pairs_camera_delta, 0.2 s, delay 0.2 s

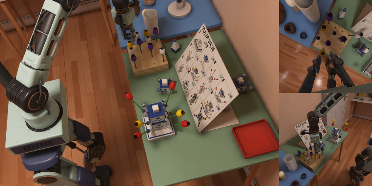R -54 -282 1494, 13 55 83, 82 40 -40, 38. Base. Camera 1212, -13 -56 -82

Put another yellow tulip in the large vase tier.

position x=-3 y=-3 z=+13 rotation rx=+0.2 ry=+0.0 rz=-0.7 | base forward=+0 left=+0 turn_left=+0.0
